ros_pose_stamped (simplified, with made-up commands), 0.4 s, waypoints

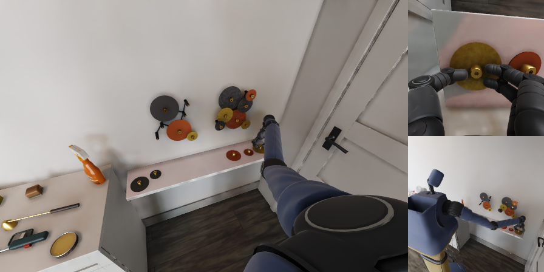R 731 -933 19, 0 4 -100, 18 98 4, 31, tips 0 -27 159, 15 26 160, -15 26 160. Base. Head -30 38. Camera 132 -54 885, 68 -39 -62, -50 -87 0
pose: {position: {x: 0.7311, y: -0.9335, z: 0.0190}, orientation: {x: -0.091, y: -0.996, z: -0.021, w: 0.002}}
gripper: {position: 0.0308}
thumb: {thumb_x: 0.0000, thumb_y: -0.0272, thumb_z: 0.1589}
index: {index_x: 0.0152, index_y: 0.0262, index_z: 0.1599}
middle: {middle_x: -0.0152, middle_y: 0.0260, middle_z: 0.1601}
base: {forward: 0.0000, left: 0.0000, turn_left: 0.000}
head: {pan: -0.519, tilt: 0.658}

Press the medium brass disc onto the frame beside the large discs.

pose: {position: {x: 0.7308, y: -0.9341, z: 0.0050}, orientation: {x: -0.091, y: -0.996, z: -0.020, w: 0.001}}
gripper: {position: 0.0307}
thumb: {thumb_x: 0.0000, thumb_y: -0.0271, thumb_z: 0.1589}
index: {index_x: 0.0152, index_y: 0.0263, index_z: 0.1598}
middle: {middle_x: -0.0152, middle_y: 0.0256, middle_z: 0.1600}
base: {forward: 0.0002, left: 0.0000, turn_left: 0.000}
